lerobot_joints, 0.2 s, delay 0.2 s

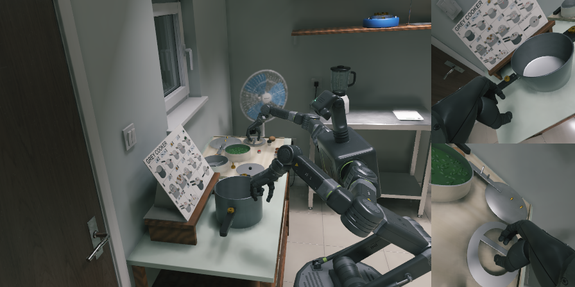R joints 138 98 -114 60 93 -68 -24, 368 -756 35, -8 2 -100, 96 -25 -9, 30, tips 15 24 125, 23 69 125, 6 69 125, -10 40 66, -21 39 60. L joints 123 70 -78 120 90 -83 36, 459 264 202, 0 0 -100, -96 27 0, 19, tips 15 -23 125, 15 -70 125, 6 -43 75, -10 -40 66, -22 -39 60. Torso joints 156. Base. Camera 604 1409 911, 1 -93 -38, -100 2 -7
{"right_j1.pos": 137.7, "right_j2.pos": 97.7, "right_j3.pos": -113.7, "right_j4.pos": 60.3, "right_j5.pos": 92.7, "right_j6.pos": -68.4, "right_j7.pos": -24.1, "right_grip.pos": 31, "right_thumb_x.pos": 15.2, "right_thumb_y.pos": 24.1, "right_thumb_z.pos": 124.8, "right_index_x.pos": 23.5, "right_index_y.pos": 69.1, "right_index_z.pos": 125.1, "right_middle_x.pos": 6.3, "right_middle_y.pos": 68.8, "right_middle_z.pos": 124.9, "right_ring_x.pos": -9.7, "right_ring_y.pos": 40.0, "right_ring_z.pos": 66.2, "right_little_x.pos": -21.5, "right_little_y.pos": 38.9, "right_little_z.pos": 59.9, "left_j1.pos": 122.6, "left_j2.pos": 70.0, "left_j3.pos": -78.3, "left_j4.pos": 119.7, "left_j5.pos": 90.3, "left_j6.pos": -83.1, "left_j7.pos": 36.0, "left_grip.pos": 19, "left_thumb_x.pos": 15.0, "left_thumb_y.pos": -23.0, "left_thumb_z.pos": 124.6, "left_index_x.pos": 15.0, "left_index_y.pos": -70.2, "left_index_z.pos": 125.3, "left_middle_x.pos": 5.9, "left_middle_y.pos": -43.2, "left_middle_z.pos": 74.6, "left_ring_x.pos": -10.0, "left_ring_y.pos": -40.3, "left_ring_z.pos": 66.0, "left_little_x.pos": -21.6, "left_little_y.pos": -39.0, "left_little_z.pos": 59.7, "t1.pos": 155.7, "forward.pos": 0.0, "left.pos": 0.0, "turn_left.pos": 0.0}

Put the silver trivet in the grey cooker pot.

{"right_j1.pos": 144.3, "right_j2.pos": 98.3, "right_j3.pos": -120.2, "right_j4.pos": 60.3, "right_j5.pos": 91.7, "right_j6.pos": -68.0, "right_j7.pos": -24.2, "right_grip.pos": 31, "right_thumb_x.pos": 15.1, "right_thumb_y.pos": 23.4, "right_thumb_z.pos": 124.3, "right_index_x.pos": 23.6, "right_index_y.pos": 69.3, "right_index_z.pos": 125.1, "right_middle_x.pos": 6.3, "right_middle_y.pos": 69.0, "right_middle_z.pos": 124.9, "right_ring_x.pos": -9.8, "right_ring_y.pos": 39.5, "right_ring_z.pos": 65.8, "right_little_x.pos": -20.9, "right_little_y.pos": 38.8, "right_little_z.pos": 60.3, "left_j1.pos": 122.4, "left_j2.pos": 70.0, "left_j3.pos": -78.5, "left_j4.pos": 119.7, "left_j5.pos": 90.2, "left_j6.pos": -82.9, "left_j7.pos": 36.0, "left_grip.pos": 20, "left_thumb_x.pos": 15.2, "left_thumb_y.pos": -22.9, "left_thumb_z.pos": 124.8, "left_index_x.pos": 15.1, "left_index_y.pos": -70.2, "left_index_z.pos": 126.0, "left_middle_x.pos": 5.8, "left_middle_y.pos": -43.3, "left_middle_z.pos": 74.7, "left_ring_x.pos": -10.3, "left_ring_y.pos": -40.3, "left_ring_z.pos": 66.7, "left_little_x.pos": -21.3, "left_little_y.pos": -39.7, "left_little_z.pos": 59.3, "t1.pos": 156.7, "forward.pos": -0.1, "left.pos": 0.0, "turn_left.pos": 0.0}
